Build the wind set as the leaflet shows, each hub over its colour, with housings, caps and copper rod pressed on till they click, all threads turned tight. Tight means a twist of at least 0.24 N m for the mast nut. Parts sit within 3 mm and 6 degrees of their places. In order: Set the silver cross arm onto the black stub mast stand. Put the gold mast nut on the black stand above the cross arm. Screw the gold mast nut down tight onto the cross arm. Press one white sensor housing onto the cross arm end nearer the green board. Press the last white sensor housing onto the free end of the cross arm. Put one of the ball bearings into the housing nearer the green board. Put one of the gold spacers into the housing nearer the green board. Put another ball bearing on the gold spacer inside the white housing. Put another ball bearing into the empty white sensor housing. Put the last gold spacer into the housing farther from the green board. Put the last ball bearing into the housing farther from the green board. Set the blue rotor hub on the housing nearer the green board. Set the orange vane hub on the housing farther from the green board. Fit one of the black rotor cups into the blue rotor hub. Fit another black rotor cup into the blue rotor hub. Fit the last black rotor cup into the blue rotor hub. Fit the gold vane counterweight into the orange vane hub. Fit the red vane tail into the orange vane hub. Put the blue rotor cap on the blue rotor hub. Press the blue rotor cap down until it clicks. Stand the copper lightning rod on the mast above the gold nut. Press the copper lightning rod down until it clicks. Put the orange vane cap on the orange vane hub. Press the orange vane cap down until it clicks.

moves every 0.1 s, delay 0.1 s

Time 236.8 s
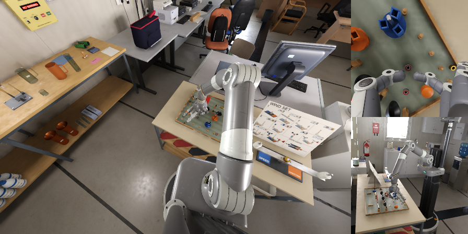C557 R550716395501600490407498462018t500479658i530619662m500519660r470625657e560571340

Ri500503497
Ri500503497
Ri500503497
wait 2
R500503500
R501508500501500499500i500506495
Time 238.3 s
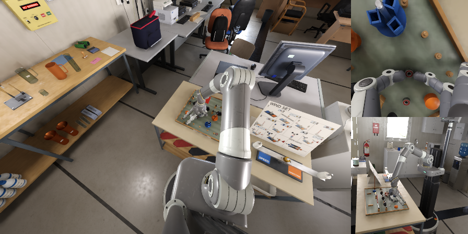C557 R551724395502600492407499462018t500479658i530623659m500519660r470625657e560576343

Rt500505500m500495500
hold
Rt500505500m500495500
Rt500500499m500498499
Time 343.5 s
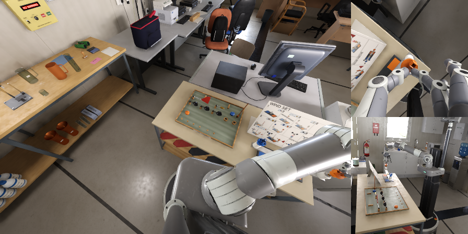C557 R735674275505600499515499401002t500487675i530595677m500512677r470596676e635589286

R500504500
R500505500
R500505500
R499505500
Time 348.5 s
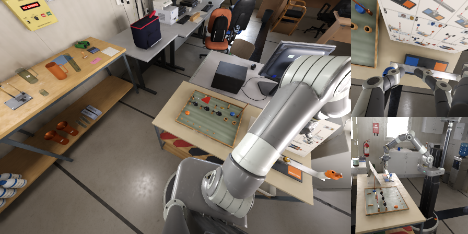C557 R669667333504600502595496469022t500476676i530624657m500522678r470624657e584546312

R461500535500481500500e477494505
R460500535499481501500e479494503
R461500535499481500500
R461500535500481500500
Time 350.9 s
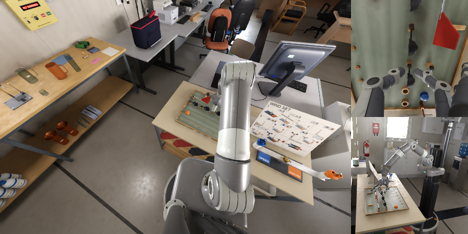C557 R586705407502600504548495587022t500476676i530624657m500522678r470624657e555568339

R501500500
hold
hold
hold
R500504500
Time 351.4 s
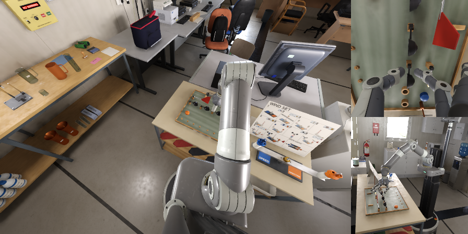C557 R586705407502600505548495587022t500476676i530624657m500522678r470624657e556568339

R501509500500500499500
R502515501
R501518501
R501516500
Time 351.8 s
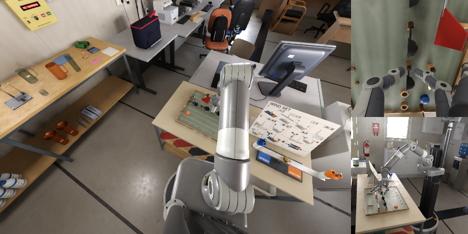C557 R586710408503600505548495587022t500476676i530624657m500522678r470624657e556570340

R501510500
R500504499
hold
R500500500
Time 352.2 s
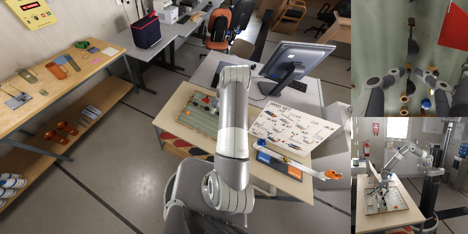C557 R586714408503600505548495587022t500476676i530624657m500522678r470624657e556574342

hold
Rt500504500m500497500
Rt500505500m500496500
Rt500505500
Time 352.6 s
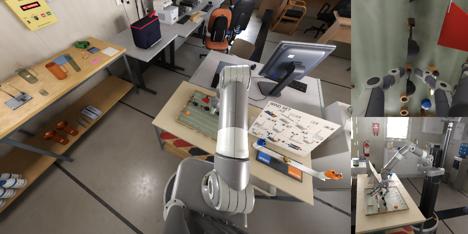C557 R586714408503600505548495587020t500478676i530624657m500521678r470624657e556574342

Rt500505500m500496500
Rt500505500m500496500
Rt500505500m500496500
Rt500499500m500496501
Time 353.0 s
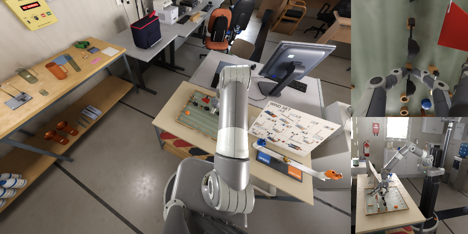C557 R586714408503600505548495587010t500482676i530624657m500516678r470624657e556574342

Rm500496500
Rt500502499m500499500
Rt500508497i500498502m500494497r500498502
Ri500495504r500496504
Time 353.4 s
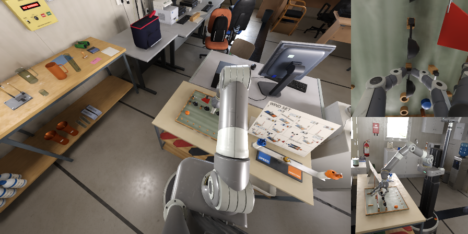C557 R586714408503600505548495587009t500482676i530624657m500514678r470624657e556574342

Ri500493505r500495505
Rt500507498i500494505m500493497r500493505
Rt500507498i500495504m500492497r500496503
Rt500508497i500496504m500490496r500497502
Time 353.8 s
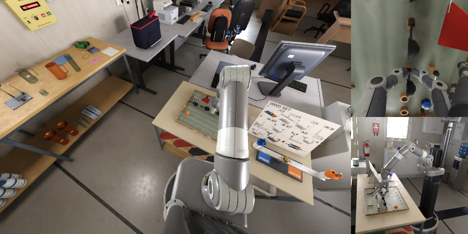C557 R586714408503600505548495587006t500484676i530618662m500513678r470617663e556574342

Ri500494504m500489495r500495504
Rt500509497m500488495r500494504
Rt500510496i500498501m500487494r500494504
Ri500497502m500486494r500496503
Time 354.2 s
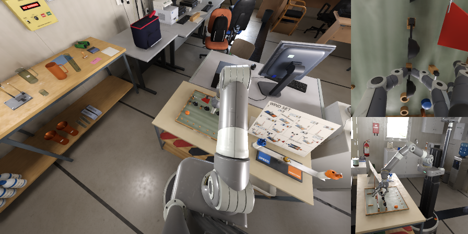C557 R586714408503600505548495587005t500484676i530611667m500513677r470612667e556574342

Rt500511496i500496503m500485494r500496502
Rt500512495i500495503m500484493r500496502
Ri500495503m500483492r500496502
R500499500t500513495i500496502m500482492r500497502
R500494500t500514494i500496502m500481491r500497502
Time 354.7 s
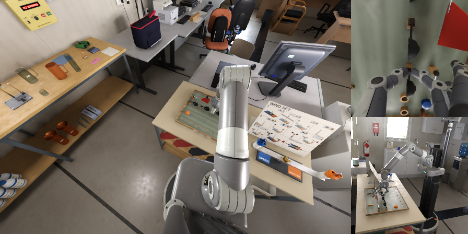C557 R586714408503600505548495587005t500485676i530607670m500513677r470607670e556574342

R501487500500499500500m500480490r500496502
R502476498t500515494i500497502m500478490r500496502e495485493
R506467494500498500500t500515493i500497502m500477489r500496502
R514465483499494500500t500516493i500496502m500476488r500497502
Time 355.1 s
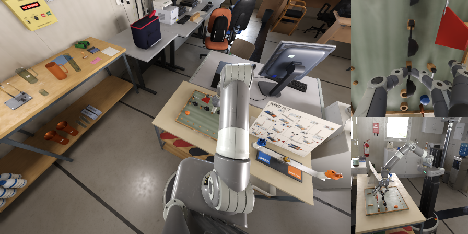C557 R587708407503600505548495588004t500485675i530603672m500513677r470602672e555570340

R524469472499490500500
R531475466499488500500t500517492i500496502m500474487r500496502
R533480464499487500500
R532482463499486501500i500497502r500496502
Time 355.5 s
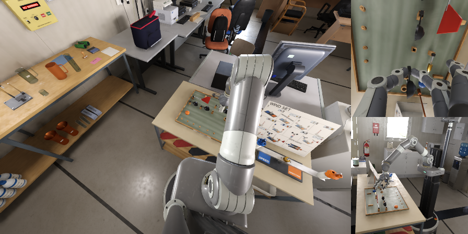C557 R596694397502600505535495593004t500486675i530599674m500513677r470599674e561556331

R532482463499486501500
R533481463499487500500
R533481463499487500500
R532481464500486500500
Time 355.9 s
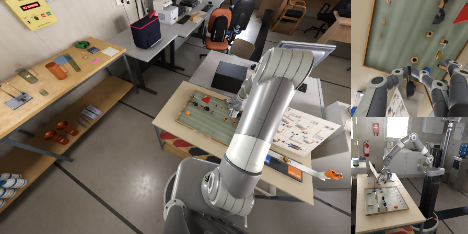C557 R610686380501600505515495599004t500486675i530596676m500513677r470596676e571547319

R532482464500487500500
R532482463499487501500
R533481463499487500500
R533481464499487500500
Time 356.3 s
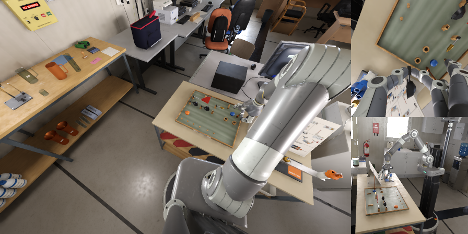C557 R625678364500600505494495600004t500486675i530596676m500513677r470595676e580540307

R532481463499487500500
R532482463500486500500
R532483464500486500500
R533488463500487500500
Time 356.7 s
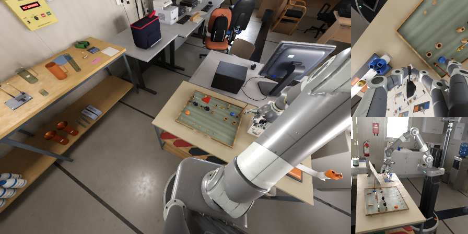C557 R639669348499600505473495596004t500486675i530596676m500513677r470595676e585535295

R533496464500487500500
R527511470500489501500
R520522478499492500500
R512522487499495500500
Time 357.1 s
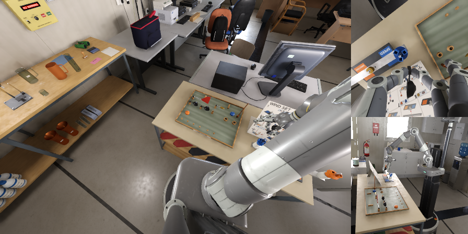C557 R653668333497600505455494589004t500486675i530596676m500513677r470595676e592535287

R505515494
R501507498500499499500
hold
Ri500499500m500473486r500499500
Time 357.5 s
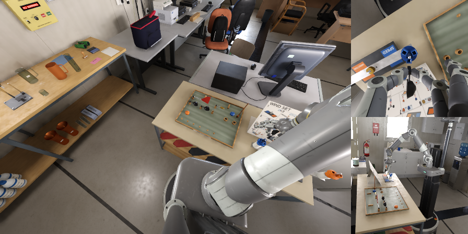C557 R656675329497600504450495587004t500486675i530596676m500513677r470595676e597539288

hold
hold
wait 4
R499500499
R497501498501500500500
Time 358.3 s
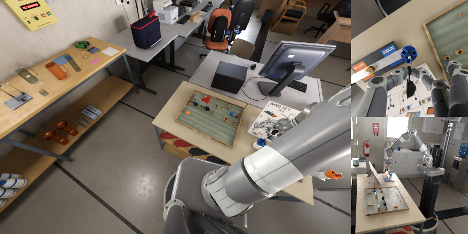C557 R656675329497600504450495587004t500486675i530595676m500513677r470594676e597539288

R495501497
R495501497501500499500
R496501497
R495501496501500499500
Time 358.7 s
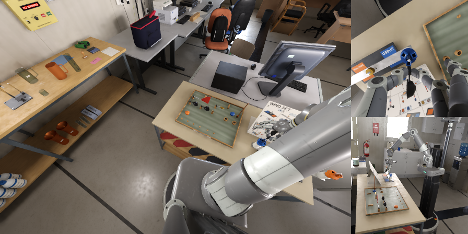C557 R654676328498600506450494587004t500486675i530595676m500513677r470594676e596537287

R495501497
R496501497
R498502498
R499503499501500500500
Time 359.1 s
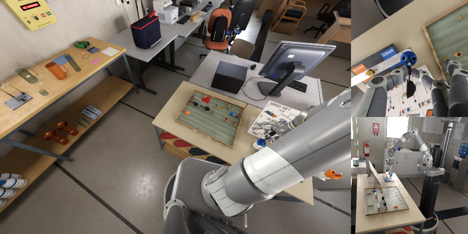C557 R652676326499600507450494587004t500486675i530595676m500513677r470594676e595536285

R500504500
R500504500
R500505501
R500505500
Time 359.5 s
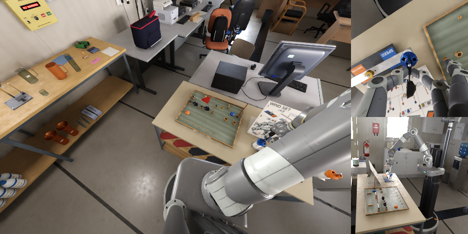C557 R652678326499600507450493586004t500486675i530595676m500513677r470594676e596537285

R500505500500501500500
R499506500
R499506500
R500505500
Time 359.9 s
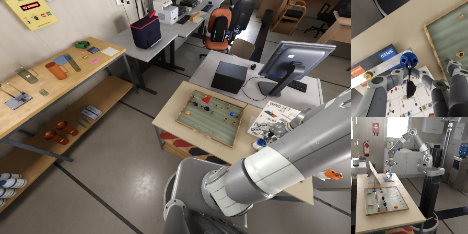C557 R652681326499600507451493587004t500486675i530595676m500513677r470594676e597538286

R500504499
R500503500
hold
hold
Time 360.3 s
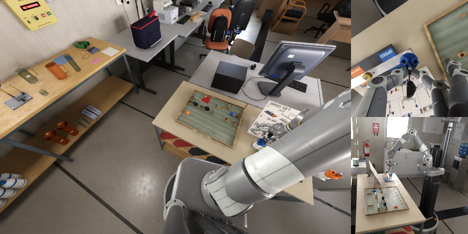C557 R652682326499600507451493587004t500486675i530595676m500513677r470594676e598539287

Rt500516493m500474487
Rt500508497m500487495
Rt500499500m500500501
Rt500498500m500501500
Rt500497500m500503500
Rt500497500m500503499
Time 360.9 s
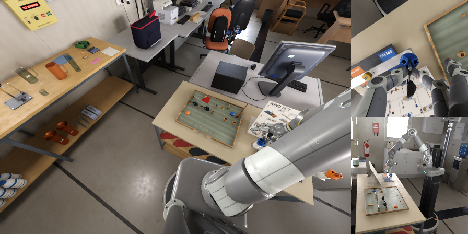C557 R652682326499600507451493587007t500484676i530595676m500514678r470594676e598539287

Rt500493500i500510495m500506500r500510495
Rt500492500i500519490m500506500r500517491
Rt500494500i500520488r500517491
Rt500498500i500515489r500516489
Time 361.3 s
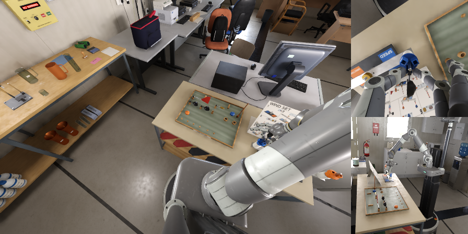C557 R652682326499600507451493587018t500478676i530604672m500519678r470602672e598539287

Ri500511491r500514489
Ri500512490r500512491
hold
Ri500505496
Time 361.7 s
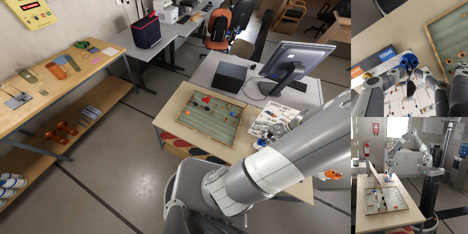C557 R652682326499600507451493587022t500476676i530619662m500522678r470621660e598539287

Ri500502498
R500496500
R500490500r500501499
R498480502500499499500
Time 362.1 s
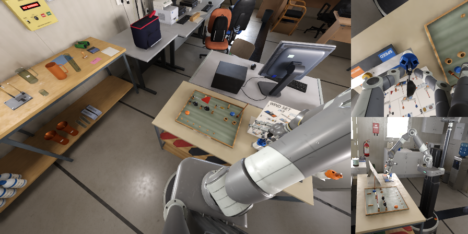C557 R652682326499600507451493587022t500476676i530624658m500522678r470624658e598539286

R494469505499497499500
R485468514498491498500
R475474526498484497500r500502498
R468488535497479497500
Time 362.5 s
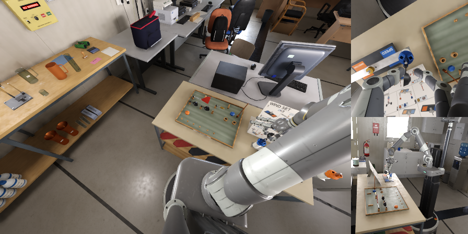C557 R649670330501600506445495583022t500476676i530624657m500522678r470623658e590533285

R465502538496477496500
R464511538495477496500
R464513537495477497500e488506526
R464513537495476497500
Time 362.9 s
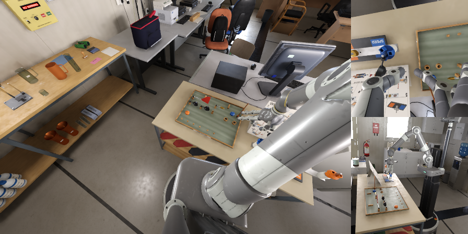C557 R634669345505600501420503560022t500476676i530625657m500522678r470623659e583532291

R464513538495476497500
R464513538495477497500
R464513537495477498500
R464513537495477498500
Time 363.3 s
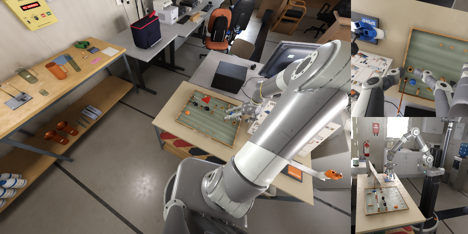C557 R618675362510599496404511527022t500476676i530625657m500522678r470623659e578537303

R464513537495477498500
R464513538494477499500
R464513538493477499500
R464514537493477499500
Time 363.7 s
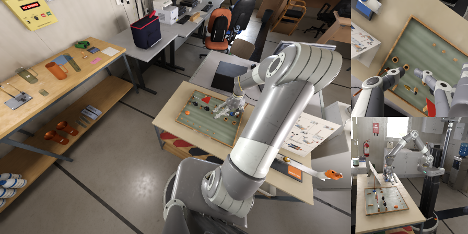C557 R603681378515599491401514491022t500476676i530625657m500522678r470623659e574544315

R464514537494477500500
R464513537493478500500
R465513537493478500500
R464514538493477500500
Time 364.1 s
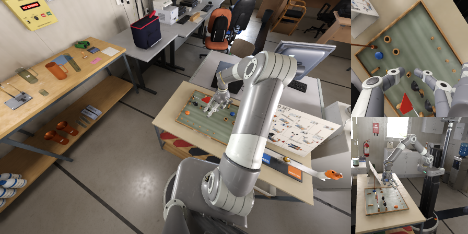C557 R587687394519597486411511456022t500476676i530625657m500522678r470623659e568556329

R464513537492477500500
R464514537492478501500
R465515537492479501500
R470520531493481501500
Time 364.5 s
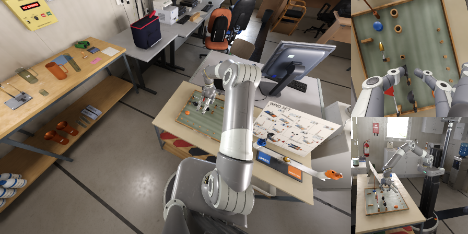C557 R571693411524595481432503427022t500476676i530625657m500522678r470623659e559573341

R478527523495486501500
R488527514498492500500
R496520507500496500500
R499510502
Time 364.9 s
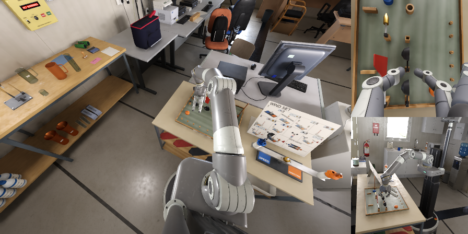C557 R561703421527594478449495414022t500476676i530625657m500522678r470623659e551593349

hold
hold
hold
hold
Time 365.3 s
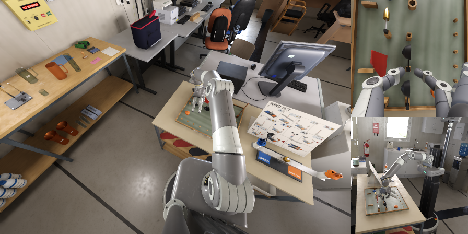C557 R560706422527594479450495413022t500476676i530625657m500522678r470623659e550595349

hold
hold
R500504500
R501509500
R501514500500501500500
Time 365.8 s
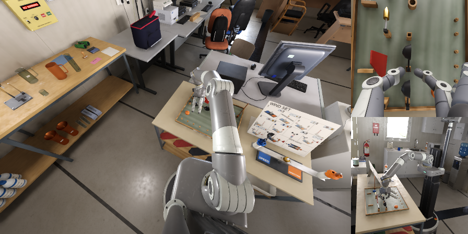C557 R560707422527594479450495414022t500476676i530625657m500522678r470623659e550595350

R501516500
R500514500
R500510500
R500504500
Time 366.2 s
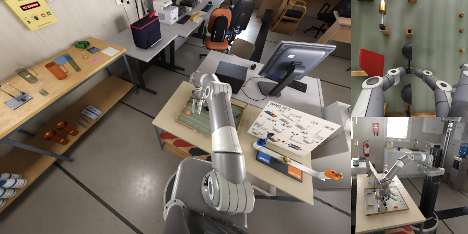C557 R560713422527594479449495414022t500476676i530625657m500522678r470623659e550600350

hold
hold
hold
Rt500504500m500496500r500502498
hold
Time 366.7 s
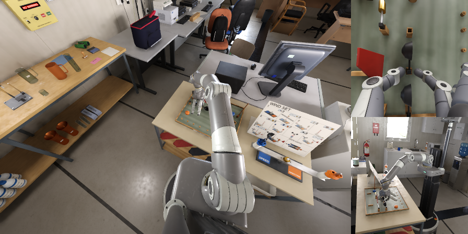C557 R560714422527594479449495414022t500476676i530625657m500522678r470623659e550601350

Rt500504500
Rt500504500m500496500
Rt500504500m500496500
Rt500504500m500496500
